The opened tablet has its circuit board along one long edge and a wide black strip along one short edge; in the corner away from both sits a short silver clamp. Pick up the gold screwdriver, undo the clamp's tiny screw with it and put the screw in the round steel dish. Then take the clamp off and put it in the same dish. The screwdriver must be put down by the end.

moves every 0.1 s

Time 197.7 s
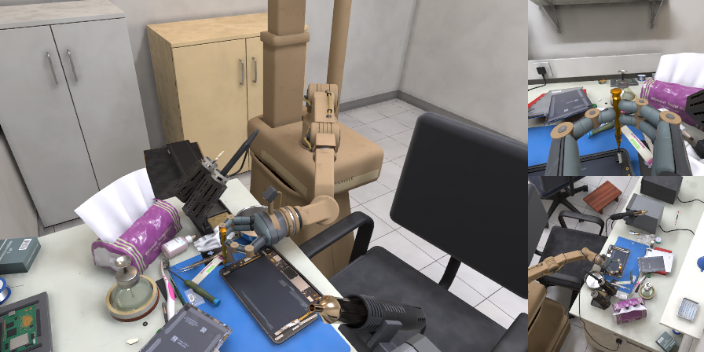C534 R480625380410499456456500590002t500493607i510509610m490509610e536611455

R500503500
hold
R500502499501500500500
hold
hold
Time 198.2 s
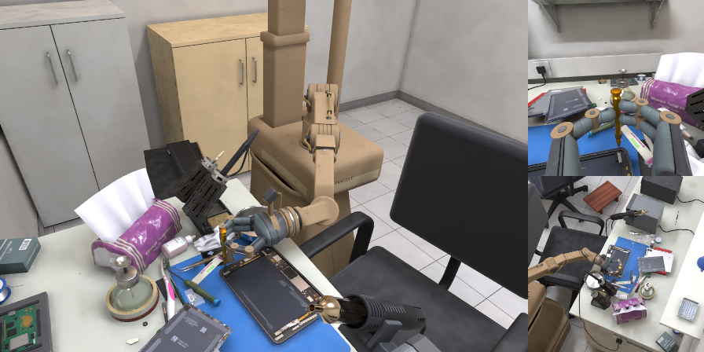C534 R480626380410499456456500590002t500493607i510509610m490509610e536612456

hold
R499501500500496500500
R499501500500490500500
R499501500500485500500
R499501501500483500500
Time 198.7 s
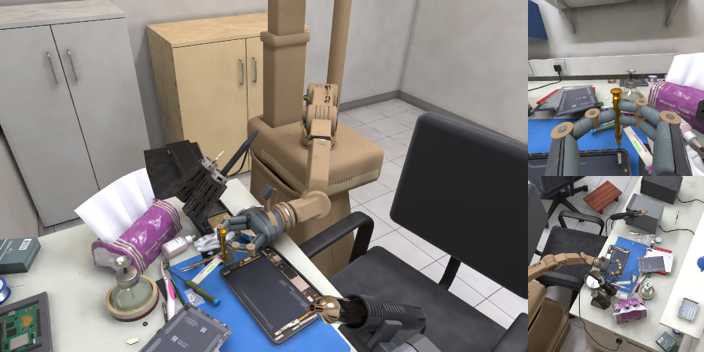C534 R480626380419498441441500581002t500493607i510509610m490509610e534600456

R499501501500482499500
R499502500501481499500
R498502500501481500500
R498501501500481500500
R499501500500481500500
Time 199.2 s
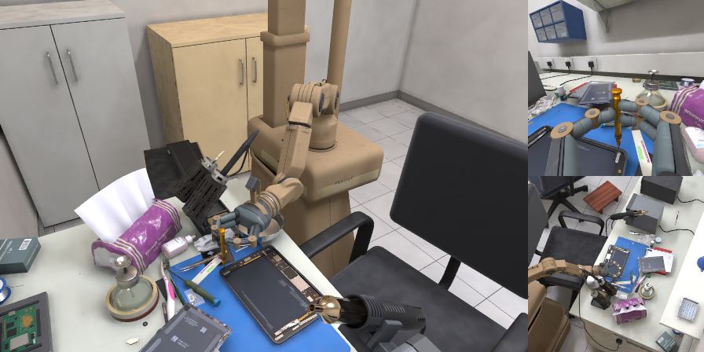C534 R480626380445499417417500555002t500493607i510509610m490509610e525589461

R499502500500482500500
R499502500500484500500
R499502500501488500500
R499502499501493500500
hold
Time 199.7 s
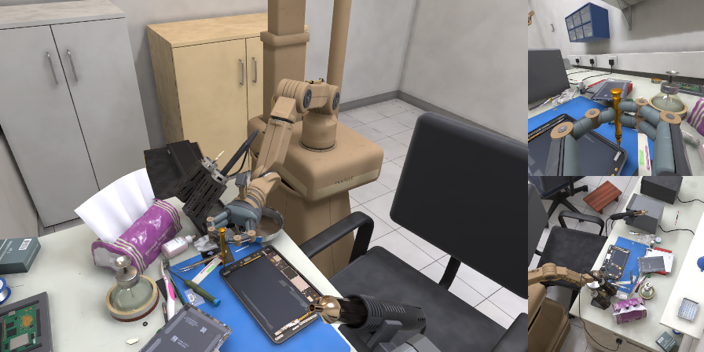C534 R480626380464499407407501536002t500493607i510509610m490509610e517588465

hold
R500499499
R500497498500502501500
R500497498499508501500
R501497498499515501500
